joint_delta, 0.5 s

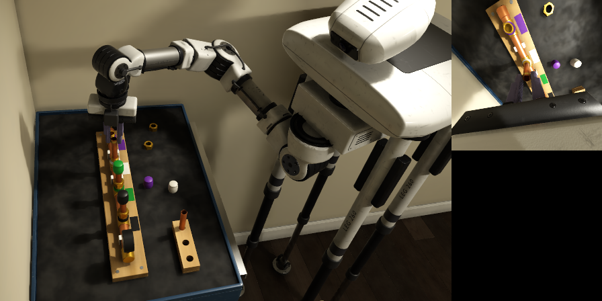R joints 83 107 -74 93 -71 104 -46, 658 -277 139, 0 0 -100, -87 49 0, 17. Torso joints 626. Base. Camera 974 502 923, -49 -54 -69, -82 55 15

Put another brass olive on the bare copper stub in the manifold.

R510463466541466462512483
